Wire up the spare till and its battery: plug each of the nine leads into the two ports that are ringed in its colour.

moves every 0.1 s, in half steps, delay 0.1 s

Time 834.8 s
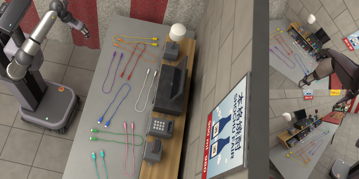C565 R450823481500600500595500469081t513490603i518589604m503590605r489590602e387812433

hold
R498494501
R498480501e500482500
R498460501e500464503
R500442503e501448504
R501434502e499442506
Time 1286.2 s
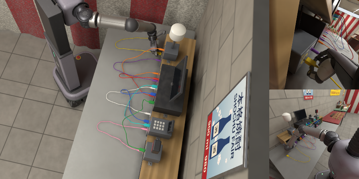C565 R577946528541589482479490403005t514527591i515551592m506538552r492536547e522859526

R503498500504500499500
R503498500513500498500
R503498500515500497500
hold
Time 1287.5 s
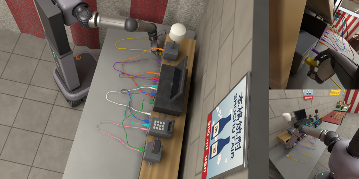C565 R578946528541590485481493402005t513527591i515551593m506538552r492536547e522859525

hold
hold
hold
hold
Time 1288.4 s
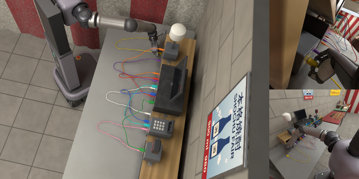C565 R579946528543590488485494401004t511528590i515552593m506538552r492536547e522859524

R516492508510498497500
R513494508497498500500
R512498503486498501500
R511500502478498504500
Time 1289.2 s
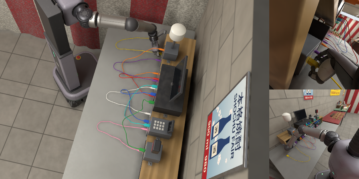C565 R581946528542589483486487402004t511529590i515553593m506538552r492536547e522860527

R508494504513500498500
R506494505515500497500
hold
hold
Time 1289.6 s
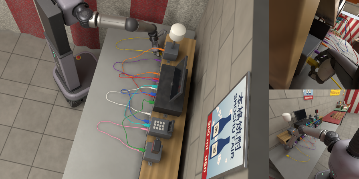C565 R581946528543589486486491401004t511529590i515553593m506538552r492536547e522859526

hold
hold
R502496503
R496498501
hold
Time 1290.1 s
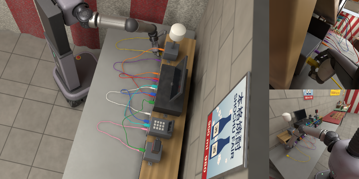C565 R581946528543589487486493401004t511529590i515553593m506538552r492536547e522859525

R496498501
hold
Rt506524483i507473478
Rt505520487i505476483m500501499r500501499
Rt504516491i504479487
Rt503511494i503485492
Rt501504498i501495498m500499500
Rt499500500i499501500m500499501r500499501
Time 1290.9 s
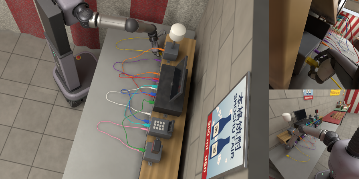C565 R580946528544589488486493401005t512527590i515552593m506538551r492537546e522859524

Rt500499500i500503500
Rt500497500i500503500
Rt500496500i500504499
Rt501490502i499508499m500499504r500499504
Rt501493501i499506499m500499505r500498505
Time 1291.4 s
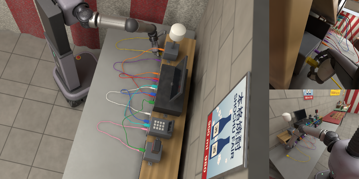C565 R580946528544589488486493401011t512524590i515557593m506538552r492536547e522858524

Ri499503499m500500505r500498507
Rt501499499m500500504r500499505
R496496501m500500503
R485480503t501500500m500500504r500500502
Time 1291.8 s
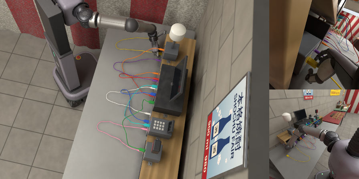C565 R580946528544589488486493401018t513518590i514561592m506537558r492534554e522858524

R471460508m499500505
R450440527
R429428549m500500502
R412434576502498499500
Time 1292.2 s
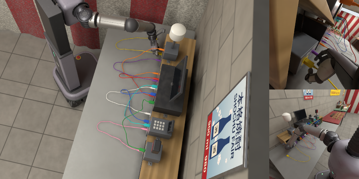C565 R576941530544589488486493401018t514518591i514561592m505537563r492534555e521852521

R401446602503496498500
R396466625505492496500
R404486640505490496500e507494571
R443518636506488495500
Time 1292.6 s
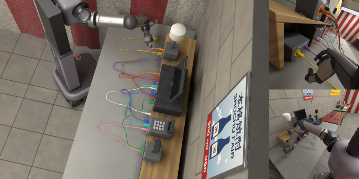C565 R562933546545589491489495401018t514518591i514561592m505537563r492534555e521847526

R491546620506488495500
R530558589506492495500
R547554557506494498500
R538536532
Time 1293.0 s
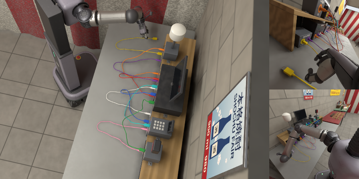C565 R559938563548588495494498400018t514518591i514561592m505537563r492534555e522852537

hold
hold
hold
hold
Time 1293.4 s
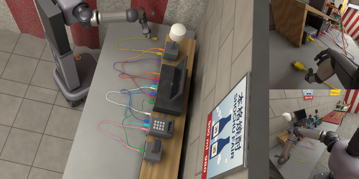C565 R564943567548588497495500400018t514518591i514561592m505537563r492534555e522856541

hold
R513514501499500498500
R526532501
R538550502
R542560504
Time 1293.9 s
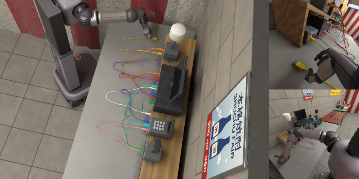C565 R567945567548588497495500400018t514518591i514561592m505537563r492534555e522859544

R534558502
R523550501
R510532500
hold
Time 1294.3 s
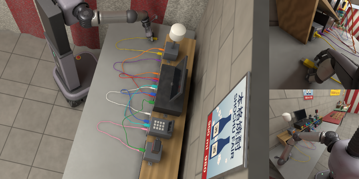C565 R572954567548588497495499400018t514518591i514561592m505537563r492534555e521866547

Rm500500499
Rt500504500i500496500
hold
Ri500495500
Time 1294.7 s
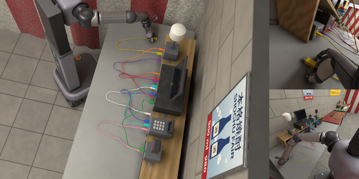C565 R572955567549587497495500400018t514519590i514561591m505537562r492534555e521867548

Ri500496500
Rt500502501i500496501
Rt500502501i501496501
Rt500503500i501496500
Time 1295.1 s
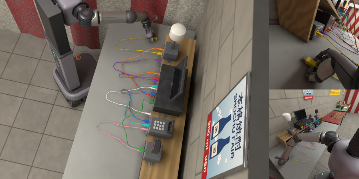C565 R572955567549587498495500400012t515522590i514555591m505537562r492534555e521867548

Rt500504500i501495500
Ri500495500
Ri499500500
Rt499503499i500497499
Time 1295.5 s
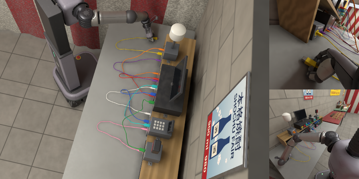C565 R573955567549587497495500400007t515524590i515551592m505537562r492534555e521867548

Rt500507497i501493496m500500498r500500498
R497504500t500510496i502490495m500500497
Rr500500497
Rm500500497
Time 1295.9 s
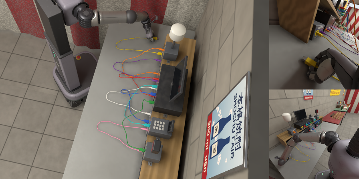C565 R573955567549587497495500400006t515525590i515551591m505537560r492534554e521867548

Rm500500497r500500498
Rr500500498
hold
Rm500500497r500500498
R497500500t500512495i502488494r500500498
R497480500t502520489i504481488r500501498
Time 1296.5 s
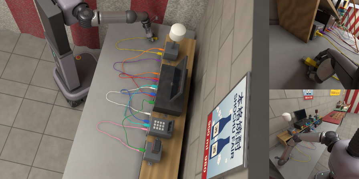C565 R573955567549587497495500400006t515525590i515551591m505537555r492534550e521868548

R497456500t503526484i506476482m500501499
R492428499t503524485i506477483m500501499r500501499
R480408497499498498500t502522487i505480486m500501498r500501498
R460390492499496498500t501518490i504483489
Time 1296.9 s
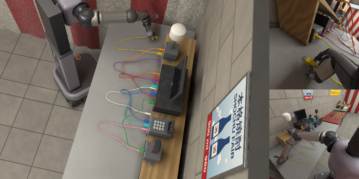C565 R572949567548587497495500400006t516525591i515550592m505538553r492535548e522864546

R439374488500492500500t500514492i503487492r500501498
R424362484500490500500t500515491i503486491r500501499
R417356481500490500500t500518490i504484489
R414354481500490500500t500520488i504481487e476412416
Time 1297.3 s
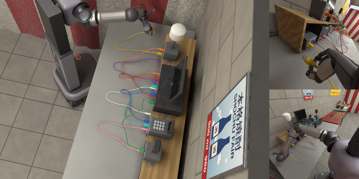C565 R564930565549587499499500400006t516525591i515550592m505538552r492536546e522849537

R411354480498490501500t501523486i505479485e470422415
R411354480498490501500t502525483i506478482e462422421
R415358482498490501500t502527481i506476479e453414435
R427376484500492500500e447410457
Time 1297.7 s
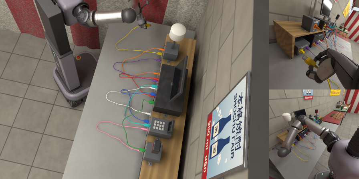C565 R551907562549587502505500400006t516526591i515550592m505538552r492536546e517835524

R441402486500494500500e452424468
R461436491497496500500
R479466495
hold
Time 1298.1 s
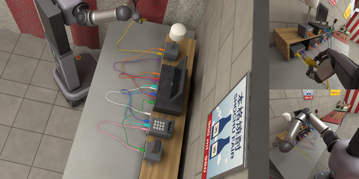C565 R542893560549587504509500400006t516526591i515550592m505538552r492536546e510823518

Rt501523484i505478483
Rt500519488i504481487m500501499r500501499
Rt499515491i503485490
Rt499513492i503487491
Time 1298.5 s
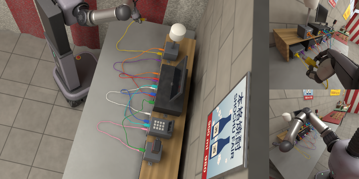C565 R541892560549587503509499400006t516526591i515550592m505538552r492537546e509822518

Rm500499501r500500501
hold
hold
hold
hold
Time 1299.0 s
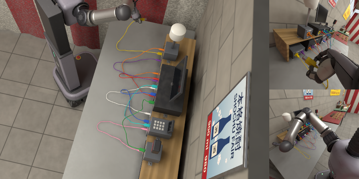C565 R542892560549587503509499400006t515525591i515550592m505538552r492537547e509822518

hold
B500499499
B496494490
B489484475
R496498495 B480473457
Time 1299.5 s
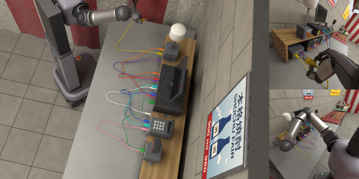C565 R542892557549587502507498400006t515525591i515550592m505538552r492537547e509822516

B474464444
R497498490503500500500 B470459436
R498498497 B470459435
B472462439
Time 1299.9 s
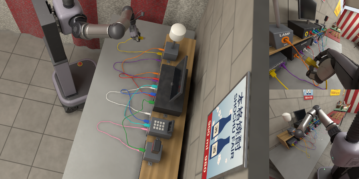C565 R537892510548587494488500401006t515525591i515550592m505538552r492537547e496822476

B477469450
B485479465
B493490483
hold
